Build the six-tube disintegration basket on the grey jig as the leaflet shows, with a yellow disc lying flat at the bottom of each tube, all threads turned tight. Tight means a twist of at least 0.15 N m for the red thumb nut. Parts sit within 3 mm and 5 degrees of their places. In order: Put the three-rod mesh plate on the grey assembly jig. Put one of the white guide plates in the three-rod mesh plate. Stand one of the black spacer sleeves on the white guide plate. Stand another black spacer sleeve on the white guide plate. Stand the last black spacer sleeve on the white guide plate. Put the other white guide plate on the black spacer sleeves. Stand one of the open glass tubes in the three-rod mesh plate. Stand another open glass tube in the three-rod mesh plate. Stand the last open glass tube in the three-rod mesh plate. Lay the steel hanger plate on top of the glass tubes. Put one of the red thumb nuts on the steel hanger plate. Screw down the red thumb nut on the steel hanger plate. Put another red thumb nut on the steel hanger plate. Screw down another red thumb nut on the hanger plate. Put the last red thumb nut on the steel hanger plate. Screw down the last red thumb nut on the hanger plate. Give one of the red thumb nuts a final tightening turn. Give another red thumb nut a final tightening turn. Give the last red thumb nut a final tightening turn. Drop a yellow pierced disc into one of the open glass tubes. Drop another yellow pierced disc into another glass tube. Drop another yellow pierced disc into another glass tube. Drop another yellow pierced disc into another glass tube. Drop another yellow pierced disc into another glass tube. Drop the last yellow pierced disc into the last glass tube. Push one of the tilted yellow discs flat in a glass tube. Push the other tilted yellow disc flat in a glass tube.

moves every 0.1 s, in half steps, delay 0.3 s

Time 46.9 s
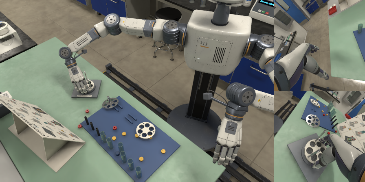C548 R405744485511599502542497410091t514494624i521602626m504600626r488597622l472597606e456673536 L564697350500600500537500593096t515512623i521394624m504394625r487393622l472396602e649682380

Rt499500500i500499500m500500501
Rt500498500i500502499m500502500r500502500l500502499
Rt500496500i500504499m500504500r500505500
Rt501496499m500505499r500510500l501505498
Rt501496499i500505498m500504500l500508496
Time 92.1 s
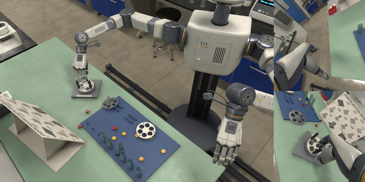C548 R408734497500600497487497401026t515527624i524568625m506568625r490541562l479538557e476681566 L564697350500600500537500593096t515512623i521394624m504394625r487393622l472396602e649683380

Rl500501501
Rr500500502
Rl500501501
hold
R500496500t500494500i500506500m500506500
R500476500t500482500i500518500m500518500
R500452500t500471500i500528500m500528500
R500432500t501470499i500529499m500531500
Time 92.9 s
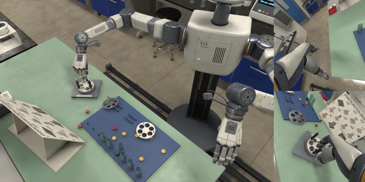C548 R408734497500600497487497401025t515527624i523567625m506567625r490541566l478539559e476681566 L564697350500600500537500593096t515512623i521394624m504394625r487393622l472396602e649683380

R506426496t500479499m500522500
R521442477500498500500t500488498m500511499
R542466454i500504499
R565488430500496500500
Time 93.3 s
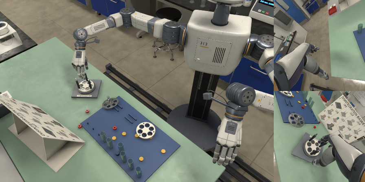C548 R408726497499600497487497401081t515500625i524596626m506596626r490541566l478539560e476679567 L564697350500600500537500593096t515512623i521394624m504394625r487393622l472396602e649683380

R583498413500496500500
R592504403500494500500e496496496
R594508398500494500500e488496488
R594510396500494498500e477494477
